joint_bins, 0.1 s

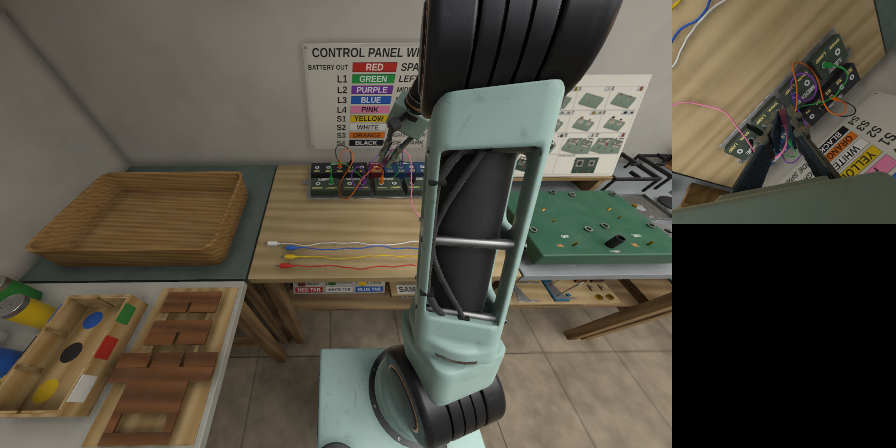R joints -16 22 -33 91 30 60 2, 587 -22 178, 26 19 -95, 43 86 28, 12. Torso joints 292. Base. Camera -3 135 565, 65 0 -76, -1 -100 0

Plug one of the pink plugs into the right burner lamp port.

131 129 129 128 126 119 116 0 128 128 128 128
